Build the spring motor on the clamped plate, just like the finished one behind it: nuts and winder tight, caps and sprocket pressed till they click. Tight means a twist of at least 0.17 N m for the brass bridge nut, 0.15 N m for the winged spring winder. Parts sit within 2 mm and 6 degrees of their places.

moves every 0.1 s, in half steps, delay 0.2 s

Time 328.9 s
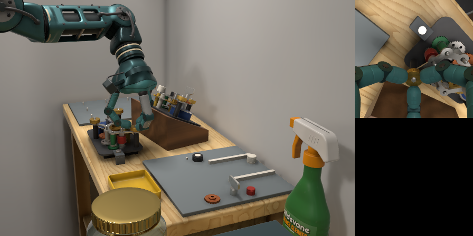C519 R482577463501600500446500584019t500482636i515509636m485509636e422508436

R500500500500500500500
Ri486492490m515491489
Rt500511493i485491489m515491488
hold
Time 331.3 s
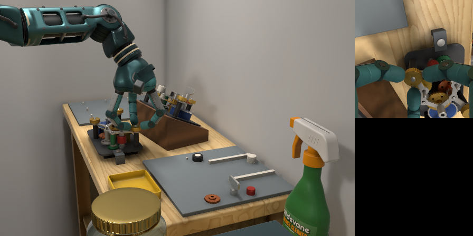C519 R481577463499600500402499522026t500479637i519511637m482511637e414509429

R503502499501464498500
Rt500505500i495497500
Rt500500499i499500499m501499499
Rt500503497i495497496m506497496
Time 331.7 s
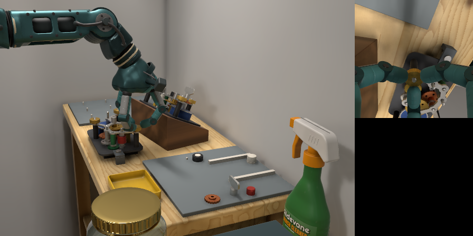C519 R482577463500600500402500479019t500483637i516509637m484509637e409510425

hold
hold
hold
R498502499499514502500t500504498i494496496m506496496
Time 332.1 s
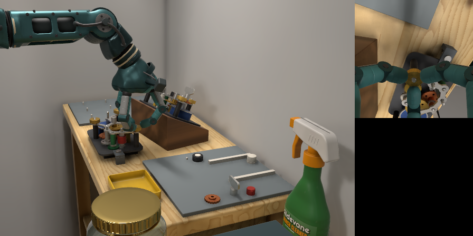C519 R482577463500600500402500479019t500482636i516509637m484509637e409510425

R498502499499536502500t500504497m507496495
R500502500498554499500t500505497i493496495m508496495
R500502500498558499500
R500502500500560500500t500506497i491495495m509495495
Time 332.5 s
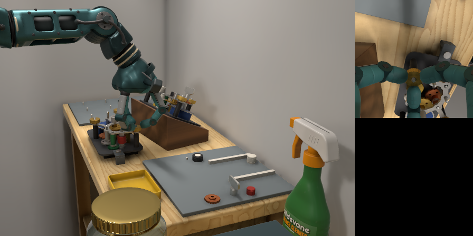C519 R482577463500600500400500495019t500482636i515509636m485509636e410510425

R500502500500560500500
R500502500500560500500t500507495i490494493m510494493
R500502500500560500500
R500502500499560502500t500509495i489493492m511493492
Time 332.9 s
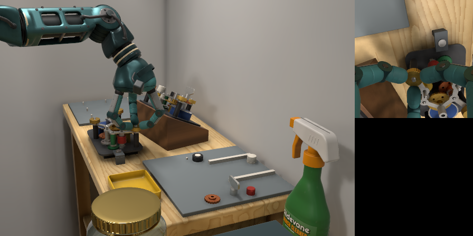C519 R481577463501600500407500536019t500482637i515509637m485509637e413509428

R500502500499560502500
R500502500499560502500t500509494i488493491m512492491
R500502500500560500500t500510493i487492490m513492490
R500502500500546500500
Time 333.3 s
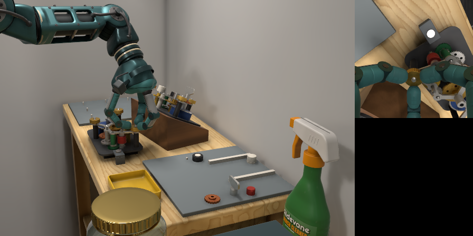C519 R482577463500600500429500571019t500482636i515509637m485509637e418509433

Rt500511493i485491489m515491489
hold
Rt500512492i484490488m516490488
hold
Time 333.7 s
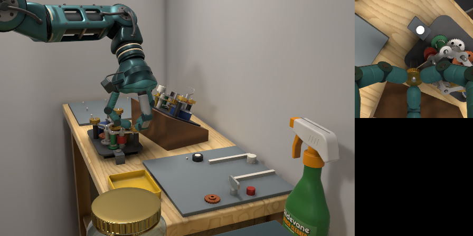C519 R482577463501600500449501586019t500482637i516509637m485509637e422508436

Rt500506497i492495495m508495495
Rt500499500i499500500m501500500
Ri501500500m499500500
Rt500498500i502501500m498501500
Rt500497500i503502500m497502500
Rt500497500
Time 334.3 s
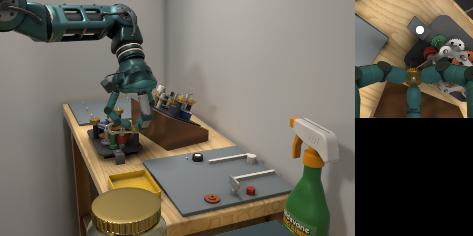C519 R481577463501600500449500586020t500482636i516509637m484509637e423508436

hold
R500500500
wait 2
R510490487t500501500
R523482470500496500500
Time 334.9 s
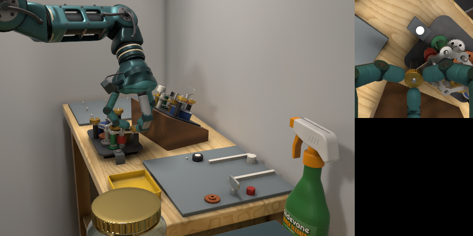C519 R482577463500600500449500586026t500478637i518511637m482511637e423508436

R545488443500492500500
R559500419500488500500
R569508407500488500500
R572510406500486500500
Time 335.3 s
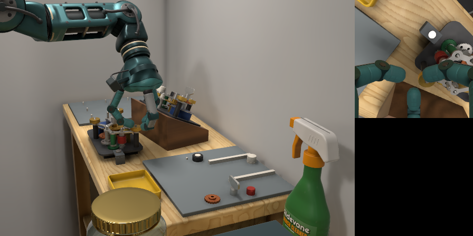C519 R486575457500600500447500585026t500479637i519511637m482511637e423508435

R572510406498486499500
R572510406498486499500
R572508406498486499500
R572508406499486497500
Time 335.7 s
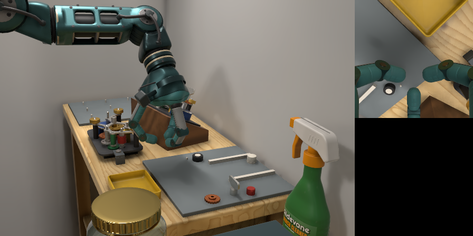C519 R500577438499600501439499579026t500479637i519511637m482511637e428507431

R572508406499486497500
R566510412498488499500
R551516433498490499500
R529524461
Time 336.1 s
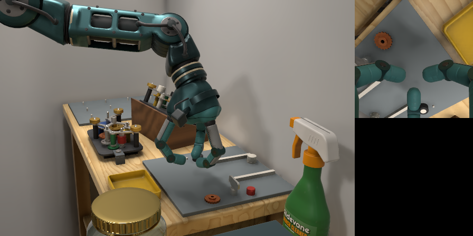C519 R515579418500600500431499573026t500479637i519511637m482511637e439504427

R512518484
hold
hold
hold
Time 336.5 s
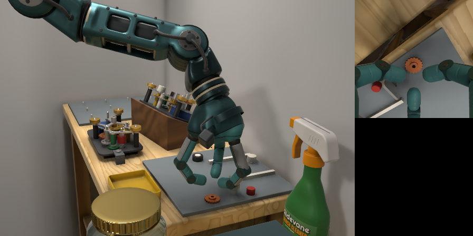C519 R522582408500600500428500570026t500479637i519511637m482511637e448500423

R499518502t500502500i498499500m502499500
R497536501t500502499i497498498m503498498
R497542501501498498500t500502500i498499500m502499500
R499536502t500501499i498499498m502499498
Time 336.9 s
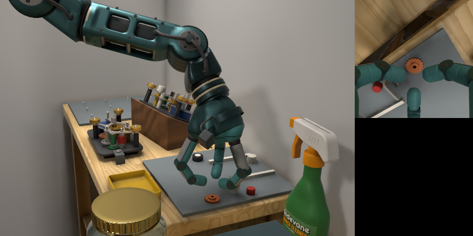C519 R522583409500600500428500570025t500480637i518511637m482511637e449500424

R500522500t500500501i500500501m500500501
R500508500500500500500
Rt500499501i500500501m500500501
Rt500501499i497498499m503498498
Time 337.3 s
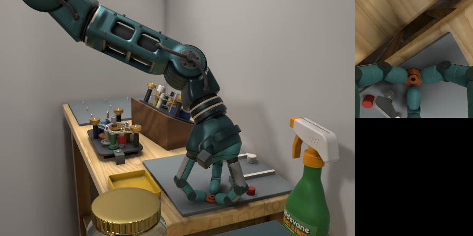C519 R522591409501600500428500569020t500482635i516509635m484509636e453498423

Rt500504498i495497497m506496496
Ri494496496m507496495
Ri497498499m504498498
Rt500501500m501499500
